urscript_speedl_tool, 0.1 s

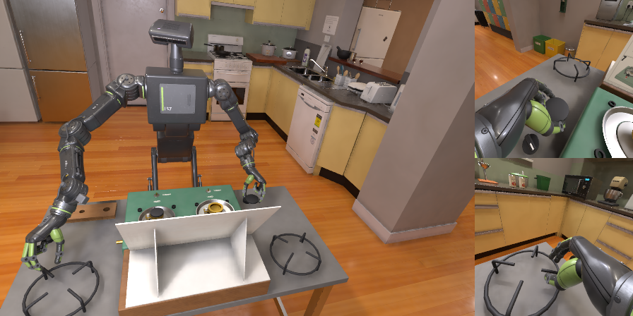R -478 708 515, 24 85 -47, -62 -24 -75, 30, tips 15 25 125, 24 69 125, 6 69 125, -10 40 66, -21 39 60. L 145 715 912, -21 77 -60, -94 0 33, 35, tips 15 -13 124, 15 -81 125, 6 -45 62, -10 -42 56, -22 -41 51. Camera 799, 5 50 87, 99 -11 0

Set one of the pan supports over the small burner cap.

speedl(in_tool([0.000, 0.000, 0.000, 0.00, 0.00, 0.00]), a=5) # right
rq_move(175) # right
set_thumb([0.000, 0.000, 0.000]) # right
set_index([0.000, 0.000, 0.000]) # right
set_middle([0.000, 0.000, 0.000]) # right
set_ring([0.000, 0.000, 0.000]) # right
set_little([0.000, 0.000, 0.000]) # right
speedl(in_tool([0.195, 0.139, 0.060, 0.00, 0.00, 0.00]), a=5) # left
rq_move(202) # left
set_thumb([0.000, 0.000, 0.000]) # left
set_index([0.000, 0.000, 0.000]) # left
set_middle([0.000, 0.000, 0.000]) # left
set_ring([0.000, 0.000, 0.000]) # left
set_little([0.000, 0.000, 0.000]) # left
